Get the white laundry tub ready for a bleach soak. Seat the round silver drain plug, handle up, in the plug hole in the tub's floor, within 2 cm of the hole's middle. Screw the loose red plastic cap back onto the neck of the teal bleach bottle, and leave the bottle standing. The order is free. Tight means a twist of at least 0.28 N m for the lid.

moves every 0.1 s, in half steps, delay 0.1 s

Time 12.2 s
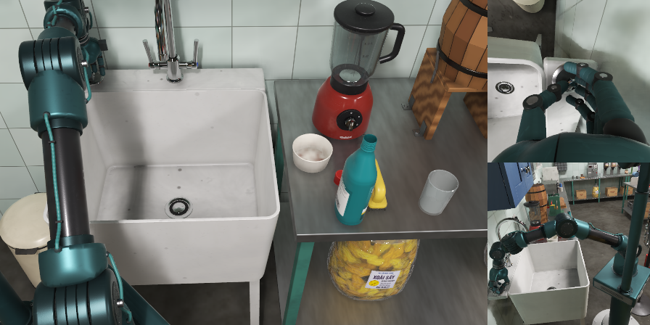C547 R390714536495597525480474594011t500489643i535501644m512518647r488518647l465501644

R520466428505506504500
R537472416506510507500
R553488414506512507500
R566512419506514507500
R573538428505512504500
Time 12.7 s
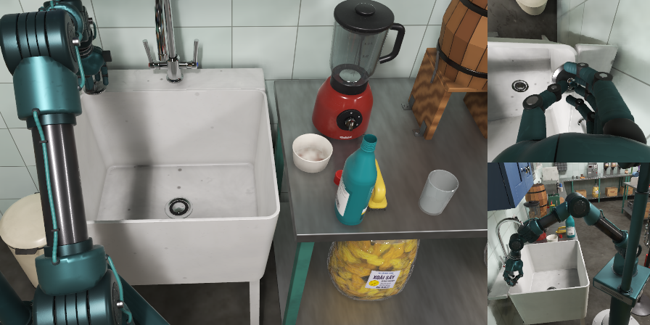C547 R401710515492594532490467594011t500489643i535501644m512518647r488518647l465501644

R576564438502510501500
R573582445500508500500
R573590451501506498500t500510496i500499500m500490497r500491497l500499500
R572594453499506497500
R572594453499506497500
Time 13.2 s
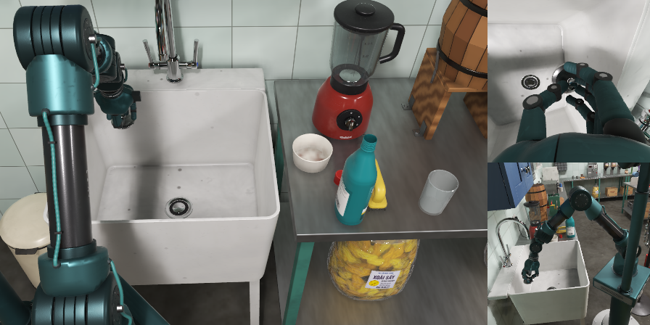C547 R423734498495594534498466594011t500489643i535500644m512518647r488518647l465500644

R573596451499506497500
R573596451501506498500
R573596451501506498500
R573594451499508497500
R570590454497510497500
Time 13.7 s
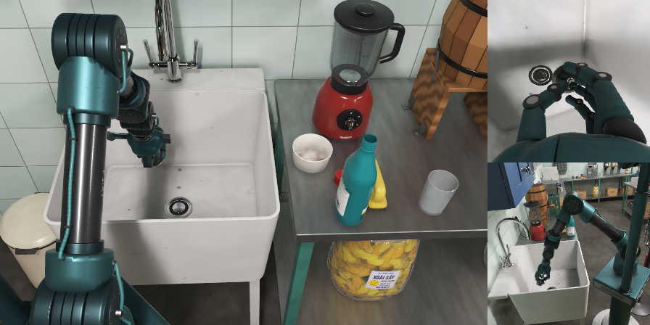C547 R441758486499594534502466594011t500489643i535500644m512518647r488518646l465500644

R566584457494512498500
R558574461494512500500
R549560468494514500500
R535544475494512498500
R523528485494508498500
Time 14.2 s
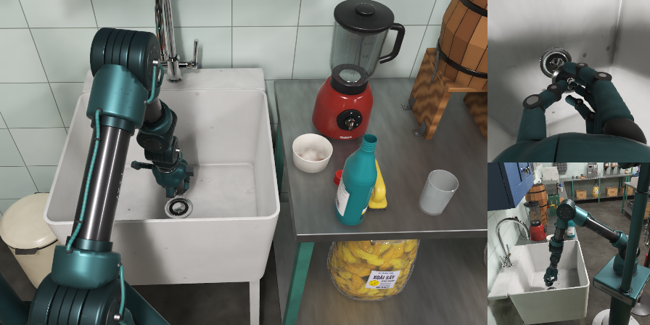C547 R455776477503596529512471595011t500489643i535500644m512518647r488518646l465500644

R512514492496506499500
R505506498
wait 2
R500498500
hold
Rm500489496
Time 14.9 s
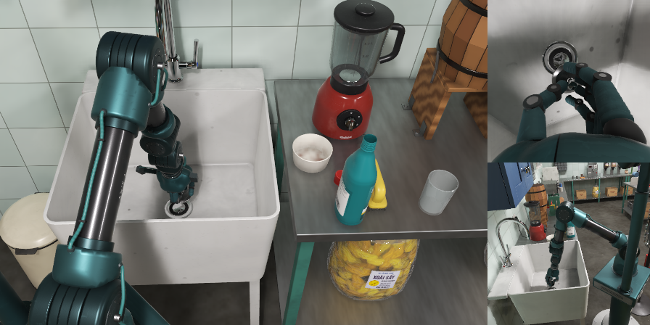C547 R457778476504596527515473595011t500489643i535500644m512518647r488518646l465500644

hold
hold
hold
R498506499
R497512501497500501500
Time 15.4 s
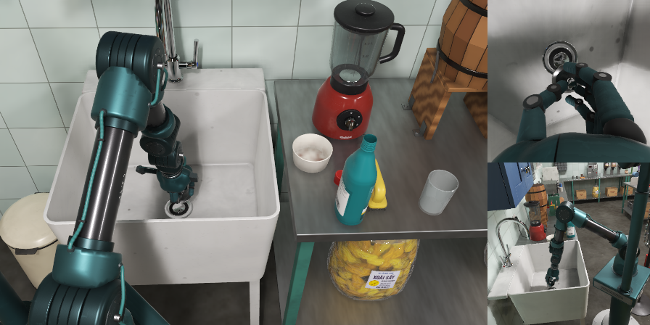C547 R457779476504596527515473595011t500489643i535500644m512518647r488517646l465500644

R496522500496500500500
R494532500496500500500
R489542500493500502500
R491546501493500502500
R491542501496500500500
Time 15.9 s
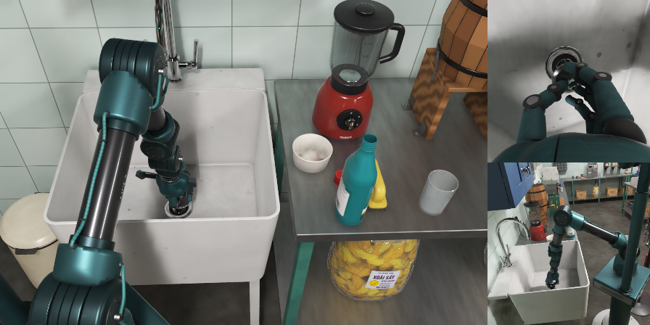C547 R455788476503598522515478596011t500489643i535500644m512518647r488517646l465500644

R494536500497500501500
R496528500497500501500
R498522499
R499516502
R500512500
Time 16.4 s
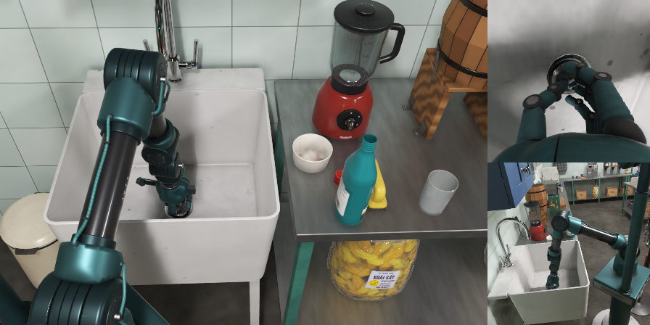C547 R454795476503598520515480597011t500489643i535500644m512518647r488517646l465500644

R500508500
R500506500
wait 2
Rt500505499m500495499r500496499
R500504500t500501500m500499500r500499500
R500502500t500499500i500501500m500501500r500501500l500501500
hold
R500500500t500499500i500502500m500501500r500501500l500502500
Rt500498500i500502500r500501500l500502500
R500498500t500494500i500506501m500505500r500505500l500506501
Rt500488500i500514501m500509499r500510499l500514501
